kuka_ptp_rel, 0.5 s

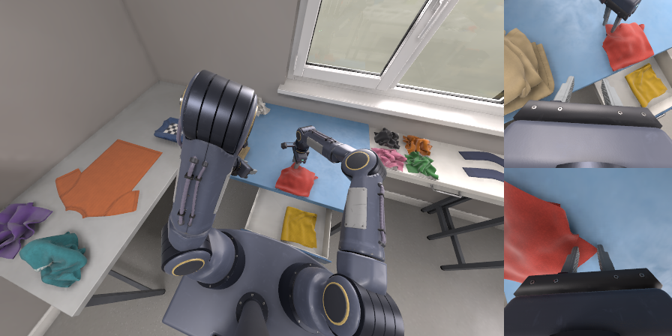R joints -3 83 25 47 -50 65 -77, 628 -34 795, -1 0 -100, 93 37 0, 34. L joints -48 42 -64 135 112 39 -137, 431 164 941, 53 -30 -79, -49 -87 0, 52. Torso joints 553. Base. Camera 41 23 1555, 53 18 -83, 32 -95 0

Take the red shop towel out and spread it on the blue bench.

R: PTP_REL {A1 0.12, A2 -0.19, A3 -0.03, A4 0.43, A5 -0.08, A6 -0.48, A7 0.21}
R: GRIP(30.1)
